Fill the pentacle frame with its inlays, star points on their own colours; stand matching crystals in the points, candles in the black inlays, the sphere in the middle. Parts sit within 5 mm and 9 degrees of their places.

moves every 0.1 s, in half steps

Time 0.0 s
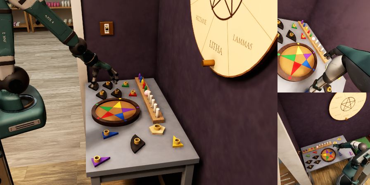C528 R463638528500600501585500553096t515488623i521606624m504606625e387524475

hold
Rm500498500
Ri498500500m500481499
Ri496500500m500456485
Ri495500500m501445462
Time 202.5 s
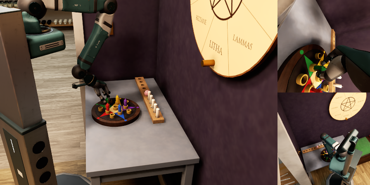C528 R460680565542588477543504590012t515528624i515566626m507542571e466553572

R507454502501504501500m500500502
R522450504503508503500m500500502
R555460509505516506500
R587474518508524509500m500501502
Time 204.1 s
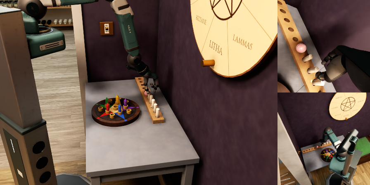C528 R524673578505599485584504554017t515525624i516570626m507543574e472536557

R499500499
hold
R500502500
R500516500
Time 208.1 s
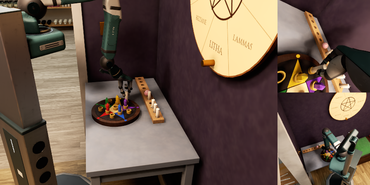C528 R488676574507599485579503561005t516532624i516560625m507545563e469534564

Rt501511497i501489496
Ri502488496
R500500500t501512497i502487496
R500506500t501512496
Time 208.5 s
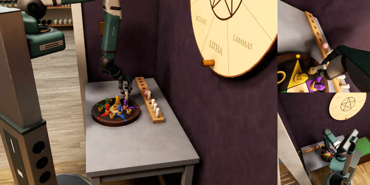C528 R488676574507599485579503561005t516532624i516560625m507545563e469534564

R499510499t500510497i501490497
R499510499t500503499i501497499
R499510499t500499500i500501500
Rt500497500i500503500
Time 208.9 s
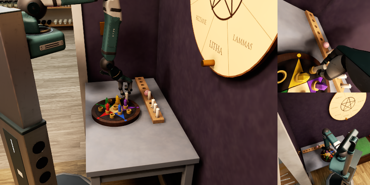C528 R488678574507599485579503561006t516532624i516561626m507545563e469537564

Rt500495500i500504500
hold
Rt500498500i500503500m500500502
Rm500499507
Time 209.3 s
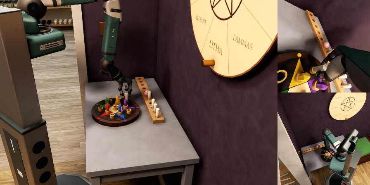C528 R488678574507599485579503561013t516527624i516565626m507545563e469537564

Rm500498507
R500498500m499499506
R500484500m499501504
R501466501t499497500i499503500m499501503
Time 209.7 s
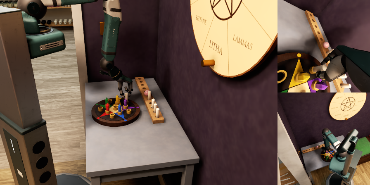C528 R488677574507599485579503561013t516527624i516566626m506543571e469535564

R511452498500502500500m500500502
R529446493500506500500m500500502
R561456487500510500500t500499500
R591474481500514500500
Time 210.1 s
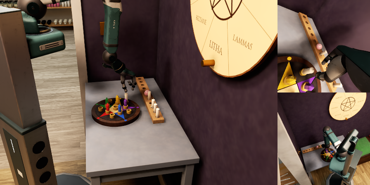C528 R495667572507599485581503558017t515524624i515569626m506544573e468525560

R607488477500514500500m500500501
R609496476500514500500
R603498476500512500500
R590500477500510500500
